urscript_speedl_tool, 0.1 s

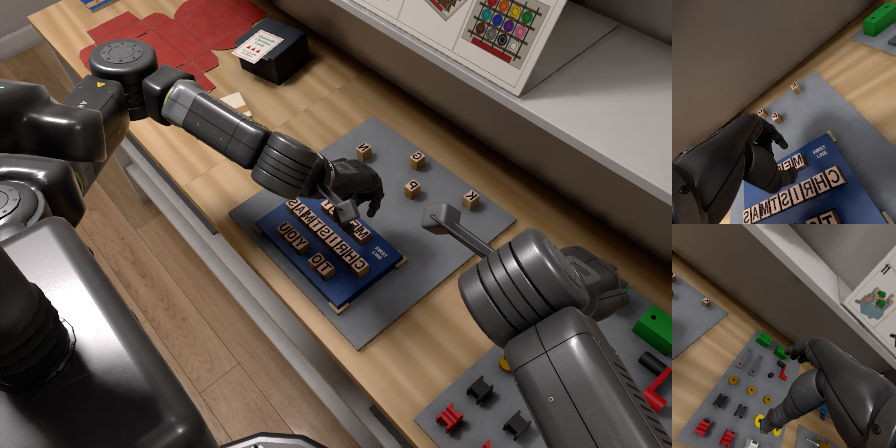R 166 580 300, 0 100 0, 78 0 63, 96, tips 15 -12 123, 21 106 124, 4 106 125, -13 107 122, -28 104 102. L -42 752 583, -1 100 -1, -75 -1 -66, 19, tips 15 -23 124, 16 -69 125, 6 -44 65, -10 -42 57, -22 -41 52. Base. Camera 1612, -9 79 61, 99 11 0

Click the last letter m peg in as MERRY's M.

speedl(in_tool([0.000, 0.000, 0.000, 0.00, 0.00, 0.00]), a=5) # right
rq_move(0) # right
set_thumb([0.000, 0.000, 0.000]) # right
set_index([0.000, 0.000, 0.000]) # right
set_middle([0.000, 0.000, 0.000]) # right
set_ring([0.000, 0.000, 0.000]) # right
set_little([0.000, 0.000, 0.000]) # right
speedl(in_tool([0.001, 0.004, -0.167, 0.00, 0.00, 0.00]), a=5) # left
rq_move(182) # left
set_thumb([0.000, 0.000, 0.000]) # left
set_index([0.000, 0.000, 0.000]) # left
set_middle([0.000, -0.004, 0.015]) # left
set_ring([0.001, 0.003, 0.016]) # left
set_little([0.000, 0.000, 0.000]) # left
set_base([0.000, 0.000, 0.00])
